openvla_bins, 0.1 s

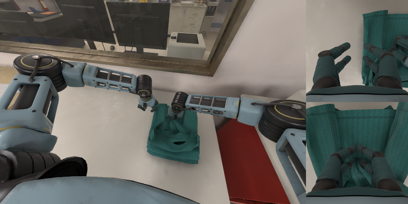R 132 93 664, 4 44 90, 98 16 -12, 0, tips 19 -3 131, 19 5 132, -19 8 130, -19 -9 130. L -26 31 611, 5 44 90, 98 15 -12, 30, tips 18 23 131, 19 -23 131, -19 -23 131, -19 23 131. Base. Head 15 50. Camera 659, 0 -64 -77

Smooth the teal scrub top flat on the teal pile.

131 125 122 128 125 130 0 128 128 128 128 128 128 128 128 128 128 128 128 129 128 128 128 128 128 69 128 128 128 128 128 128 128 128 128 128 128 128 128 128 128 128 128
